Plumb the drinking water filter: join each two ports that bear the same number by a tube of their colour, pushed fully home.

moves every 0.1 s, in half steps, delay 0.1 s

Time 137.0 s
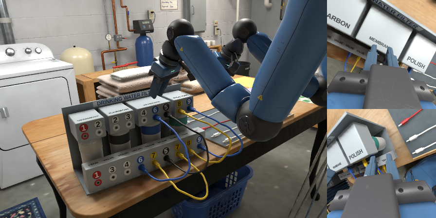C519 R540563486456586526589538523022e624560451 L491559464463585537563493577022e550555388

R607550566488522492500 L569500524508470494500
R607552566485524490500 L569502524509468492500
R609552565485526487500 L569502524511468491500
R609552565485526484500 L569500524511466491500
R607552566485528484500 L569502524512466489500
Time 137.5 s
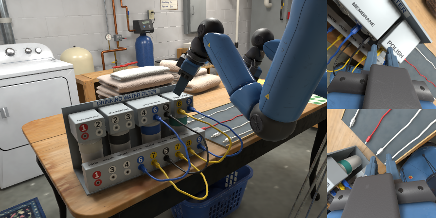C519 R572578506472593523595530495022e639560443 L512559471458585532533481592022e559556390

R607552566486532485500 L569516524513464488500
R610552566486534485500 L569532524512464487500
R610552566486536485500 L569552524508464483500
R609552567488538487500 L569574524502464477500
R607550566491540486500 L568592523494462473500
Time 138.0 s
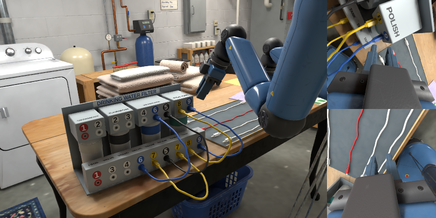C519 R599590522488598516592517465022e636561443 L530568477459587526501472596022e564556392

R607550566491540486500 L569604522488462468500
R607550566492542488500 L571608523484460467500
R604548563494542489500 L568604523482458466500
R595544558494540492500 L563596519484460470500
R582538552495536493500 L555584517489462477500
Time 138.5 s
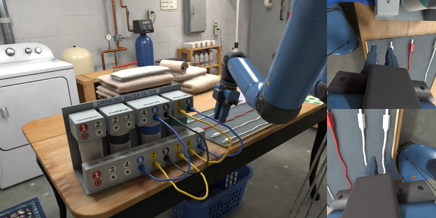C519 R628603539503599510573504432022e633561454 L549597483481598502458490590022e566552402

R565530539497528495500 L542562513493470483500
R544520526498518496500 L527542508498480490500
R522510514500510497500 L514520505500490494500
hold
R500500500500500500500 L500500500
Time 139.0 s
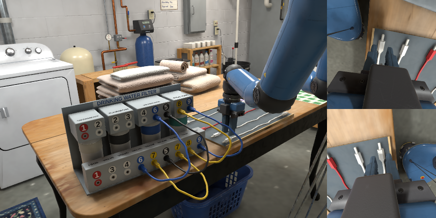C519 R640609547508599506559500419022e634560464 L557610486492599494440500580022e566548410

hold
R500500500500500500497 L500502500500500500497
R500508500 L500508500
R500520500500498500496 L500518500
R499530499 L500530500500502500496
